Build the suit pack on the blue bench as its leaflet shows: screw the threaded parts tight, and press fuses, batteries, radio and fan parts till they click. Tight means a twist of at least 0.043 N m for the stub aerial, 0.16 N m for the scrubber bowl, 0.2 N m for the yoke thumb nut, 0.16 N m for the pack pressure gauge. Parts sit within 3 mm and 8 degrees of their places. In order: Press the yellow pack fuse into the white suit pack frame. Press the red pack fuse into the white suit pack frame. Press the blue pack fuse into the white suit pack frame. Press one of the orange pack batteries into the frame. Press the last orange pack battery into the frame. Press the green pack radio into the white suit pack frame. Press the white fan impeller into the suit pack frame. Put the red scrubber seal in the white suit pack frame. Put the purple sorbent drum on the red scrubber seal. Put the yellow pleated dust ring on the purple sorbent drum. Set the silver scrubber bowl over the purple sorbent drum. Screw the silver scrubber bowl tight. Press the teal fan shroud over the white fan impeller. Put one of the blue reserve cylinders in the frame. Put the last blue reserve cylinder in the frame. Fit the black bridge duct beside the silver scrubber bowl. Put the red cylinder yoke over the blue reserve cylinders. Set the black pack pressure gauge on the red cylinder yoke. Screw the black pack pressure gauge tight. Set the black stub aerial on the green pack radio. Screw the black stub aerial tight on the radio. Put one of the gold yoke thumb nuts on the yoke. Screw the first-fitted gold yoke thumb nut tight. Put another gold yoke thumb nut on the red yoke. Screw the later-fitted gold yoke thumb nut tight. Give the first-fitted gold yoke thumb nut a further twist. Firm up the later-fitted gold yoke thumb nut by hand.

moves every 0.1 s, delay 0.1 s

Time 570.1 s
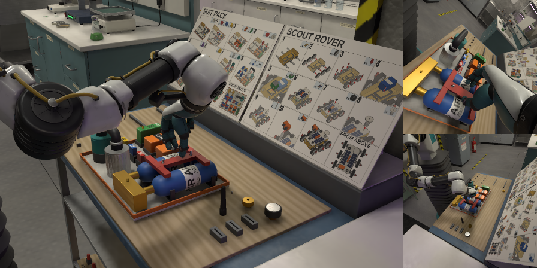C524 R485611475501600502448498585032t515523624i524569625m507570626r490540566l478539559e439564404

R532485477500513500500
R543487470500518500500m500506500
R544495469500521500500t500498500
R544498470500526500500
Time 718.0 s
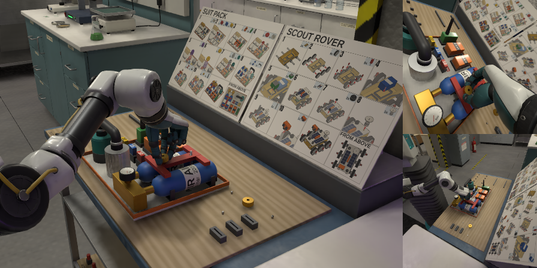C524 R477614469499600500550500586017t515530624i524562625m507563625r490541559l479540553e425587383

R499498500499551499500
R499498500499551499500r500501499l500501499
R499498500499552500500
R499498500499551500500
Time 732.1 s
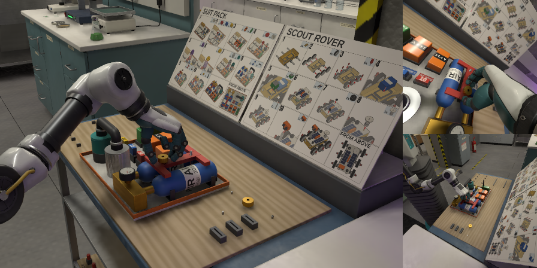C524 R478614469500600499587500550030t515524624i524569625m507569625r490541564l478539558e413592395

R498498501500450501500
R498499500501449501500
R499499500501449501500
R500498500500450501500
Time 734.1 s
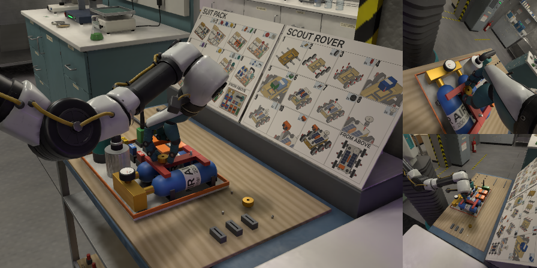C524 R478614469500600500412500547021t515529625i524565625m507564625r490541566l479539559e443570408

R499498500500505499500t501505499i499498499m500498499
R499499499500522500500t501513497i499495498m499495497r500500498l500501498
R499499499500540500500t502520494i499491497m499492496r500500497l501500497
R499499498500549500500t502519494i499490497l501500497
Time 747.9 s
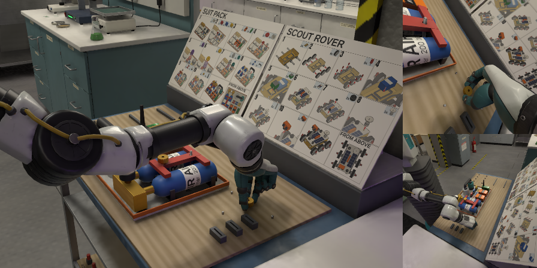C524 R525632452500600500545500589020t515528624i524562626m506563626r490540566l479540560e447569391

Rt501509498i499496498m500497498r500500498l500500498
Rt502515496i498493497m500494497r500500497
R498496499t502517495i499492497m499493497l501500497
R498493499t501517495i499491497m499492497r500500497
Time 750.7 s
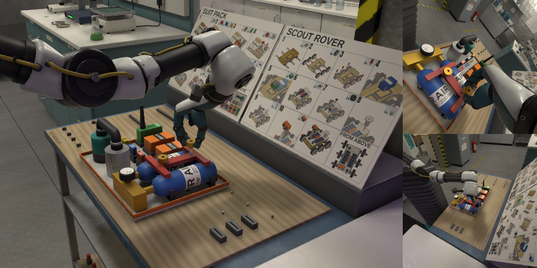C524 R493610480500600504420498560017t515530624i525561625m506563625r490543556l478542551e448553423

hold
hold
R498498499
hold
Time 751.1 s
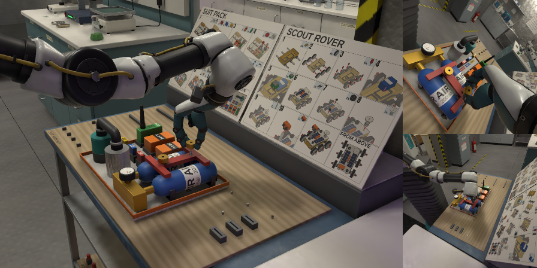C524 R493610479501600504420498560017t515530624i525561625m506563625r490543556l478542551e448553424

hold
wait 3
R497498498
hold
hold
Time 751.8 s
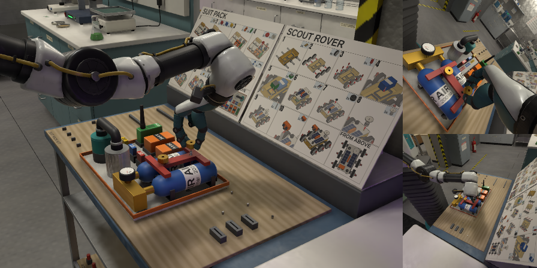C524 R493610479501600504420498560017t515530624i525561625m506563625r490543556l478542551e448553424

hold
R497499499499500499500
R497501499499500498500
R497502499
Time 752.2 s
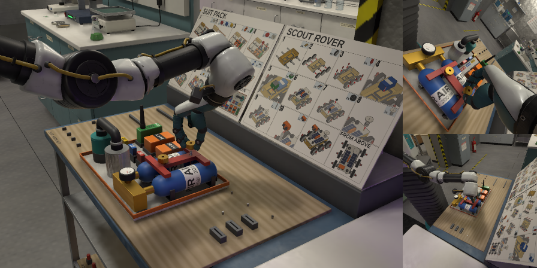C524 R493611479501600503420499560017t515530624i525561625m506563625r490543556l478542551e448553423

R498501499
R498502500
R498503500
Rt503516495m500491496
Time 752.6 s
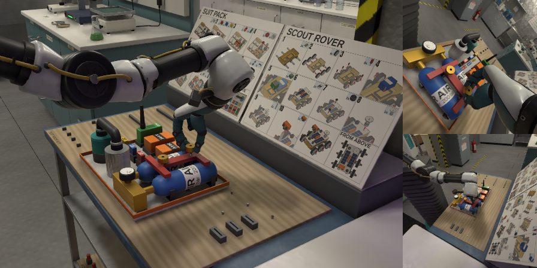C524 R493613479502600503420500560017t515530624i525561625m506563625r490543556l478542551e448554424

hold
hold
R497498498
R497499498
hold
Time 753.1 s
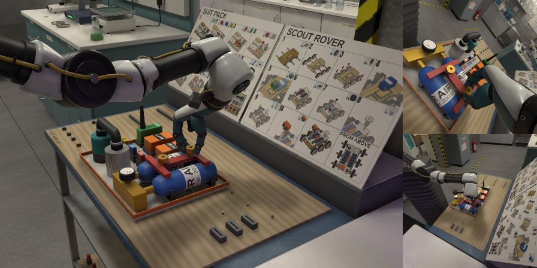C524 R493613479502600503420500560017t515529624i525561625m507562625r490543556l478542551e447554424

hold
R498499499500511500500t503518494i498491497
R498499499500521500500t503519494m499490496
R498499498500524499500
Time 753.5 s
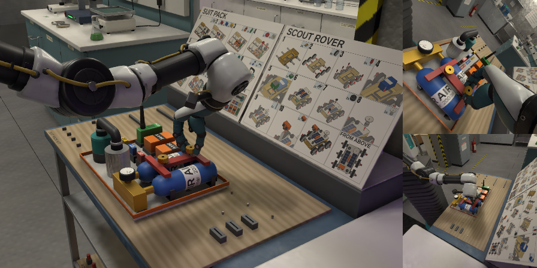C524 R493614479503600503427500568017t515529624i525560625m507562625r490543556l478542551e447556421

R498499498500524500500
R498499499500530500500
R498499499500539500500
R498499499501546500500
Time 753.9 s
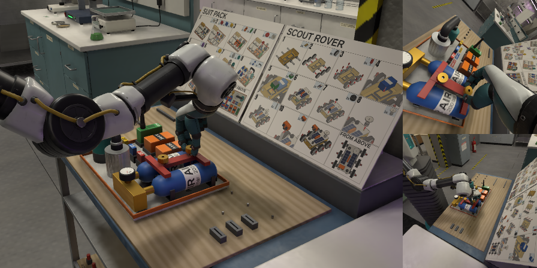C524 R493614479504600501460501592017t515530624i525560625m506562625r490543556l478542551e444568408

R498499499501548500500
R498499499500549500500
R498499500500551499500
R498499500500552499500
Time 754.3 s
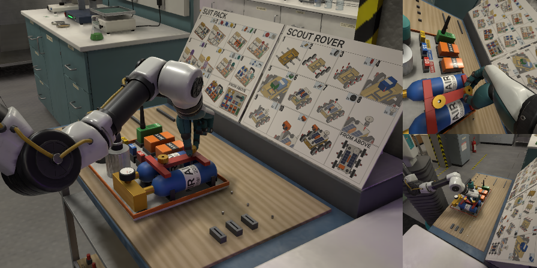C524 R493614479503600499528500596017t515530624i525561625m506563625r490543556l478542551e436579397

R498499499500554499500
R498499499499555500500
R498499499499556500500t504518494i497489497m499489495
R499499500499556499500
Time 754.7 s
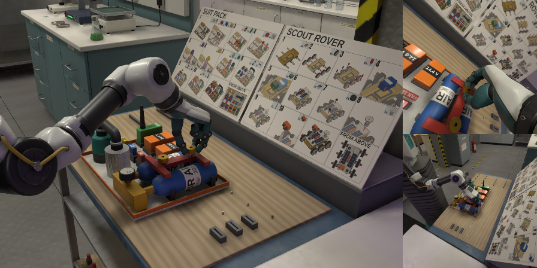C524 R493614479501600497593500538017t516530624i525561625m506563625r490543556l478542551e420585411

R499499499499556499500
R498499499499555500500
R498499499499553500500
R499498499499550500500t501518494
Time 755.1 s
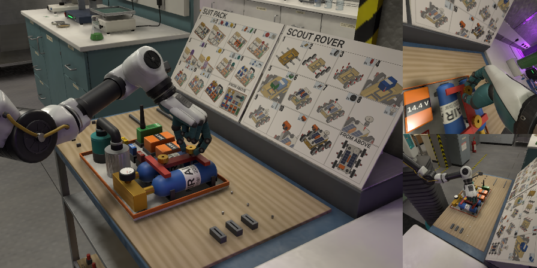C524 R493614479498600497595501469017t517530624i524562626m506562625r490543556l478542551e418579425

R498498499499541500500
R498498499499528500500
R498498499499519500500
R498498499500515500500t500519494m500491496
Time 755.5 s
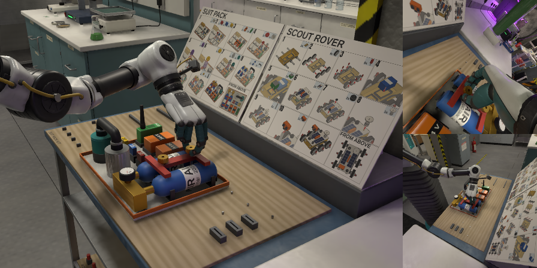C524 R493614479497600497566500425017t517530624i524561626m506562625r490543556l478542551e423566439

R498498499500514500500
R498498499500515500500
R498498499500515500500
R498498499500513500500
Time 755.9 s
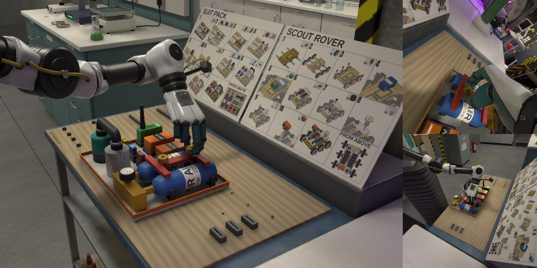C524 R493614479496600498545499411017t515530624i524561626m506562625r490543556l478542551e427553447

R498498498500508500500
hold
hold
Rt501518494i498490496
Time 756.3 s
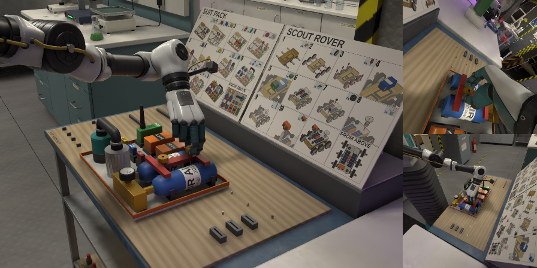C524 R494614479496600498539499408017t515530624i524561626m506562625r490543556l478542551e429545449

R497498499500499500500t500509498i499495499m500496499
Rt500499500i500501500m500501500
R497498499500498500500t500498500i500503500m500502500
R498499499500497500500t500496500i500504500m500504500
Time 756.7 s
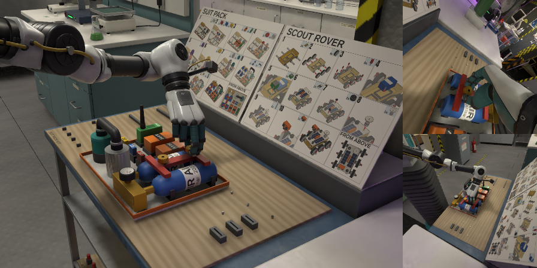C524 R493614479496600498540499408020t515528624i524563626m506564625r490543556l478542551e428547449

R498499499500491500500t500495500i500508500m500505500r500498502l500499502
R498497499501485500500t500495500r500499504l501498503
R498498498501483500500t500499500i500504500r500498507l501498505
R499497499500482499500l500499503
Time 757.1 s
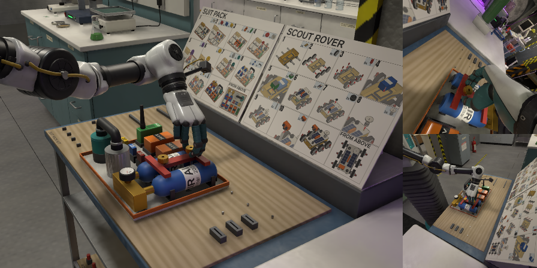C524 R493614479496600498554500416031t515523624i524570626m506569625r490542559l478540553e426556445

R498498499500482499500r500500504l500500502
R498498499500480500500r500500502l500500502
R499498500500470500500i500499499r500500502
R499498500501459499500r500500502
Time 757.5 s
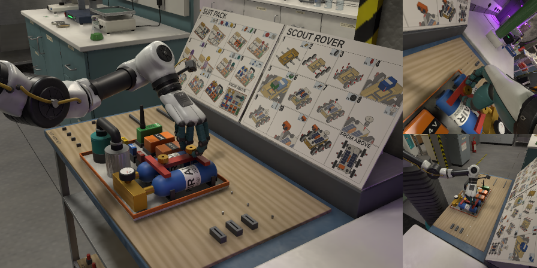C524 R493613479497600497581500441030t515524624i524570626m506569625r490541564l478539557e421571435

R498499499501452499500r500500502l501500502
R498498499501448500500
R498498499501446500500r500499501
R499498499501445500500
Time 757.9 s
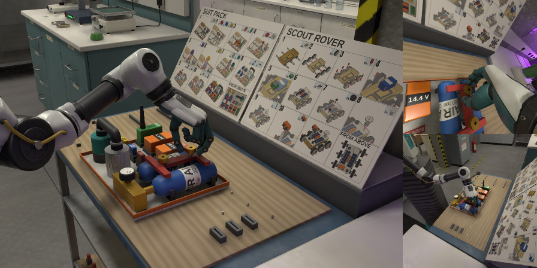C524 R493614479500600497600500501030t515524624i524569625m506569625r490541566l479539559e418581422

R499498500501445500500
R499498500501446501500
R498498500501445501500
R498497500501447501500
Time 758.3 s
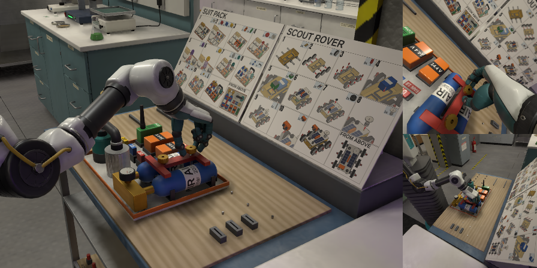C524 R493614479502600498568501573030t515524624i524569625m506569625r490540566l479539559e425585404

R499497500501449501500
R500498500501451502500
R500498500501453502500
R500497500500454502500
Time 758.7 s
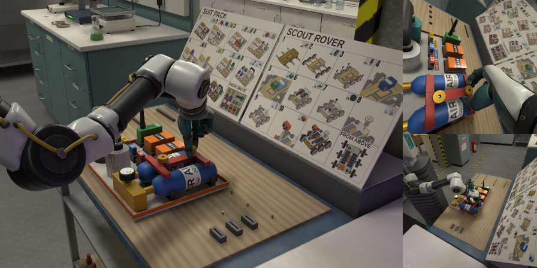C524 R493614479502600499500501600030t515524624i524569625m506569625r490540566l479539559e438577398

R499497500500455502500
R498497500500466502500
R498497500500478501500
R498497499500485500500
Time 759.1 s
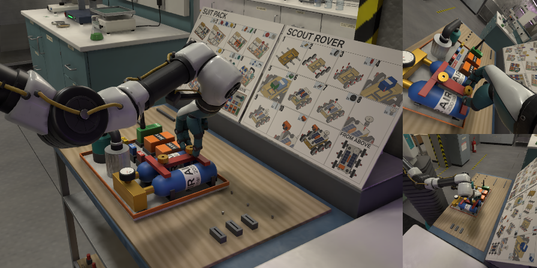C524 R493614479500600500444500583030t515524624i524569625m506569625r490540566l479539559e446564414

R498497498500487500500
R499498499500487500500
R499498500500487500500
R498497500499487500500
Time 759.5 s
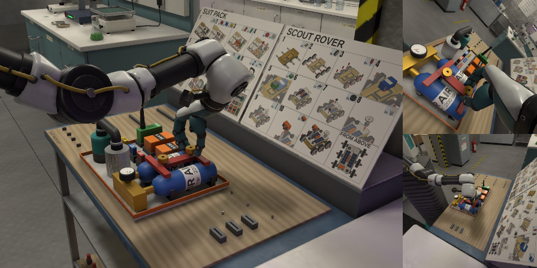C524 R493614479500600500431500572030t515524624i524569625m506569625r490540566l479539559e447559419

R498497499499488500500
R497497499500491500500
R496497499500495499500
hold
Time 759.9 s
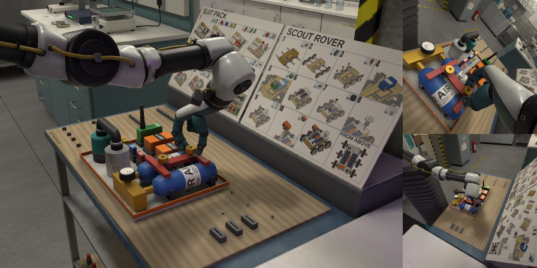C524 R493613480499600500420499561030t515524624i524569625m506569625r490540566l479539559e449546429

hold
hold
Rm500499500
R497498499500501500500t500504500i500497500m500495500
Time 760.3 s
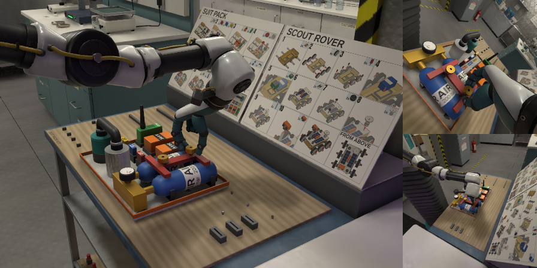C524 R493613479500600500420500560030t515524624i524569625m506569625r490540566l479539559e448546429

R497497499500502500500
Rt500504500i500497500m500495500
R498498498500501500500t500504500i500497500m500495500
R497498498500502500500t500504500i500497500m500495500
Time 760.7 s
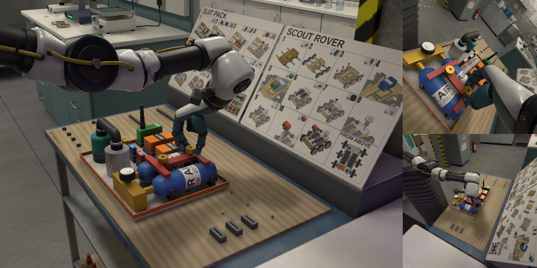C524 R493613479500600500421500561022t515528624i524566625m506564625r490540566l479539559e448548428

R497498499500503500500t500499500i500497500m500500499
R498498498500509500500i500496500m500501499
R498498498500515500500t501502499i500501500m500498499
R497498498501518500500t501510498i499497499m500494499r500500498l500500499
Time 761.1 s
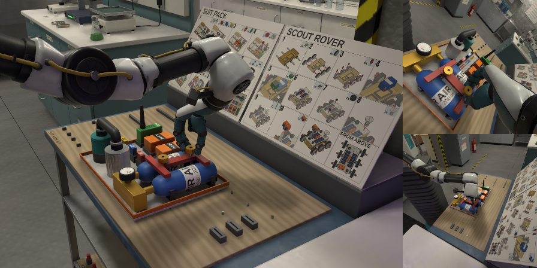C524 R493613479500600499428500569021t515527624i524563625m506563625r490540566l479539559e448553425

R498498498501519500500t502518495i498494498m500490497r500500497l500500497
R498498499500519500500t503521493i498491497m500488495r500500497
R498499499500522500500t503520494r500500497l501501497
R498498499500533500500t503519494r500500497
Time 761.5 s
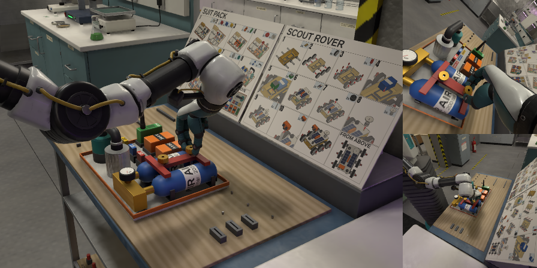C524 R493613479500600500449500586017t514530624i523563625m506562626r490540563l479539556e446564413

R498498499500543500500r500500497l501501498
R498498499500547500500r500500497l500500498
R498498499500548499500
R498498500500549499500m499488495r500501497l500500498
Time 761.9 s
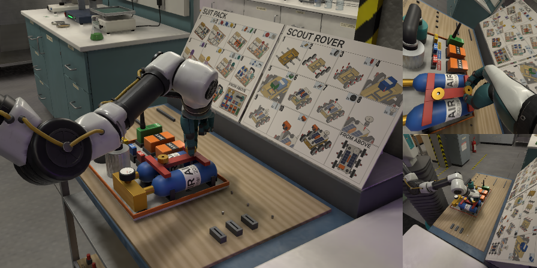C524 R493613479499600500509500600017t514531624i523563625m507562626r490540560l479540554e440575399

R498499500500550500500
R498498500500552500500
R498498500499554499500r500501499l500501499
R498498500499555499500
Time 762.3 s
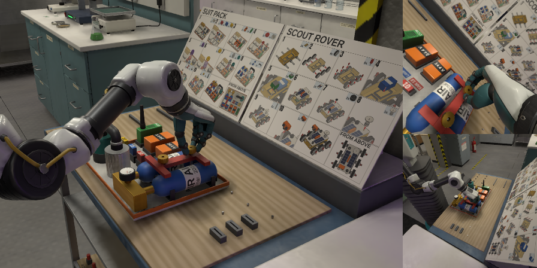C524 R493613479499600501574501567017t515531624i523563625m506562625r490541558l479541552e428584401

R498498500499555499500
R498498500499555499500r500501499
R498498500499555500500
R499498500499554500500
